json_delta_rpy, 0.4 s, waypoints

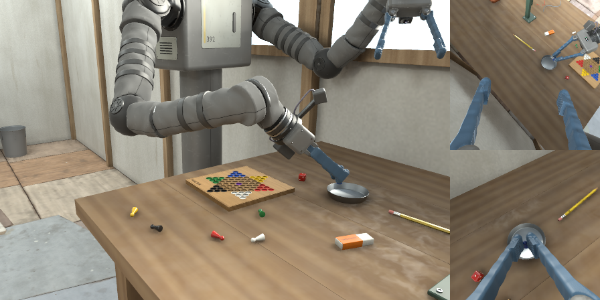R 648 -194 57, 45 62 -64, 81 -58 0, 7. L 665 77 300, 30 -50 -81, -88 -48 -3, 124. Camera 1006 -907 338, -67 68 -29, 71 70 0

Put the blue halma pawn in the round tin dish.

{"right": {"position": {"x": 0.9, "y": 1.1, "z": -2.2}, "rotation": {"roll": -0.1, "pitch": -0.2, "yaw": -0.3}, "grip": 0.06}, "left": {"position": {"x": -0.1, "y": -0.1, "z": 0.0}, "rotation": {"roll": -0.1, "pitch": 0.0, "yaw": 0.0}}}
